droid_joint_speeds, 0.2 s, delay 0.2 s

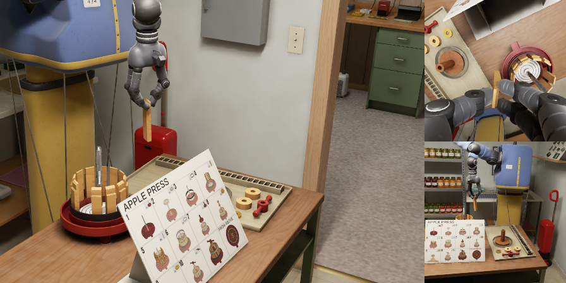R joints 126 46 -130 108 -68 23 -105, 726 -329 397, -5 7 -100, -30 -95 -5, 3, tips 0 -13 176, 15 13 178, -15 12 178. Torso joints 847. Camera 1909 -1496 948, -58 72 -37, 77 64 5

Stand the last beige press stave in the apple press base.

[0.16, 0.25, -0.25, -0.04, -0.14, -0.02, -0.89, 1.00, 0.000, 0.000, 0.000, 0.000, 0.000, 0.000, 0.000, 0.000, 0.000, 0.002]
